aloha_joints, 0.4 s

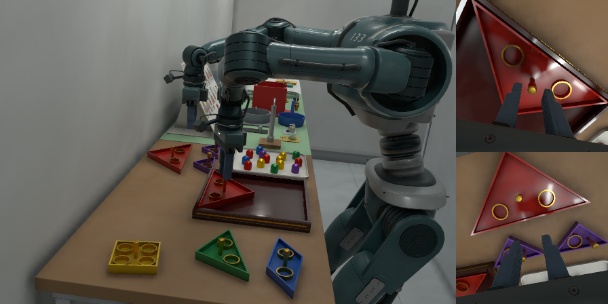R joints 93 37 -108 79 -84 75 -139, 542 -226 123, 0 0 -100, 0 -100 0, 28. L joints 93 17 -115 102 -92 66 -73, 401 35 74, 0 1 -100, 39 -92 0, 28. Torso joints 422. Base. Camera 297 1179 517, 8 -94 -32, -99 -11 8
[1.631, 0.301, -2.011, 1.773, -1.602, 1.151, -1.275, 0.26, 1.630, 0.649, -1.881, 1.378, -1.467, 1.307, -2.431, 0.25, 0.422, 0.000, 0.000, 0.000]

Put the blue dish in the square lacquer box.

[1.737, 0.543, -2.068, 2.062, -1.642, 1.148, -1.219, 0.26, 1.630, 0.650, -1.881, 1.378, -1.466, 1.308, -2.432, 0.25, 0.422, 0.000, 0.000, 0.000]
